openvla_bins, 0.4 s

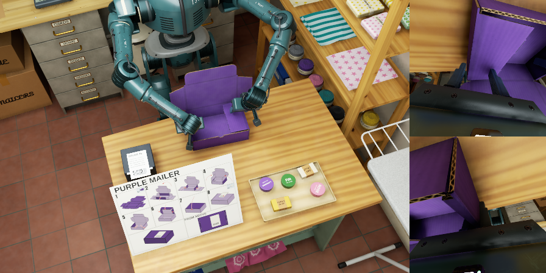R -68 -43 1848, -9 1 100, -98 20 -9, 9. L 141 -109 1822, -23 17 96, -97 8 -24, 53. Base. Camera 2442, -3 -54 -84

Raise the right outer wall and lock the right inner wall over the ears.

128 128 128 128 128 128 10 126 130 130 133 146 116 122 128 128 128
